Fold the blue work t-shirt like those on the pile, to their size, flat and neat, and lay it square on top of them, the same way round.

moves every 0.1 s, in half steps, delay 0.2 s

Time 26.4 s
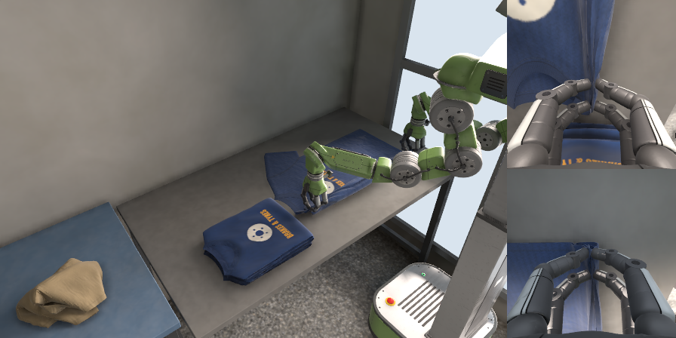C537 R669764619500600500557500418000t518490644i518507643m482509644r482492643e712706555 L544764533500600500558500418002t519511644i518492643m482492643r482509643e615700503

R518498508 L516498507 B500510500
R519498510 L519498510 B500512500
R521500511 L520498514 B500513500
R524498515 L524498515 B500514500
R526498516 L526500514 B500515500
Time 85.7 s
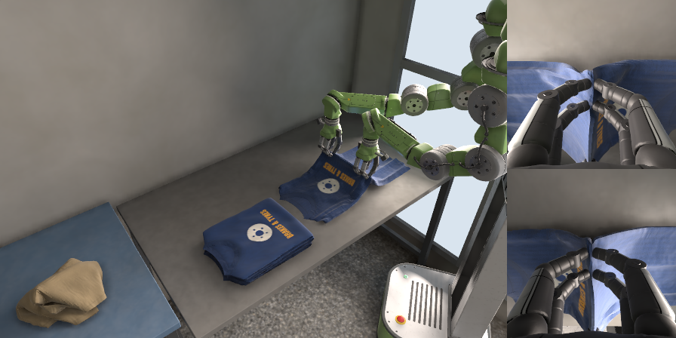C537 R570748605499600499582501557002t519490645i518508644m482508644r482490645e643676580 L599748563499600499418498443001t518510645i518492645m482491644r482509644e638688496

R480456484497500505500 L479458482497500503500
R479456482 L477456483497500505500
R475452481497500503500 L475452481497500505500
R475450479 L475452479
R473448480497500505500 L473450480497500503500
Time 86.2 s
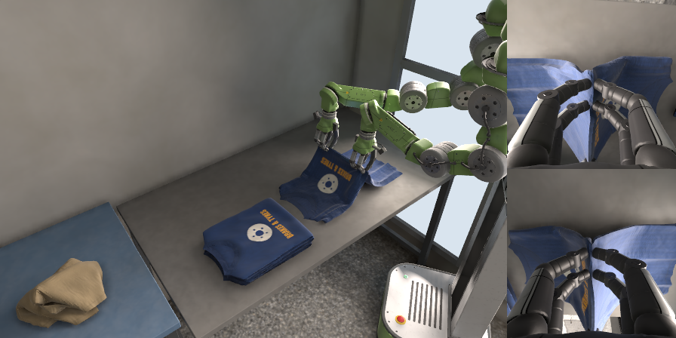C537 R564737601496600497582505557002t519490645i518508644m482508644r482490645e640672579 L593737558495600497418495443001t518510645i518492645m482491644r482509644e637685495

R472448478497500505500 L472448478497500505500
R470446478497500505500 L472446478495500505500
R472444476496500507500 L470446476496500507500
R470444476494500510500 L470444476494500508500
R470444476494500510500 L470444476494500510500
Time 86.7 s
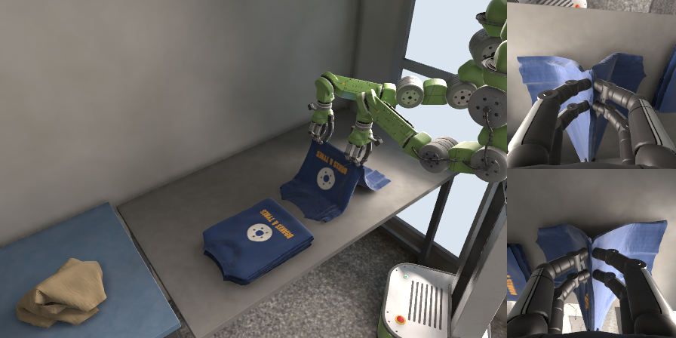C537 R556724595492599494582510557002t519490645i518508644m482508644r482490645e636666578 L586724553492599494418490443001t518510645i518493645m482492644r482509644e635679495

R468442477494500510500 L468442477492500510500
R467442475494500508500 L467444475492498510500
R465442475494500510500 L465444475494498510500e487466505
R465444473494500510500i500477488e487482499 L465444473494500510500e488466503
R465444473492500510500e479472499 L465444473492500510500e493482504
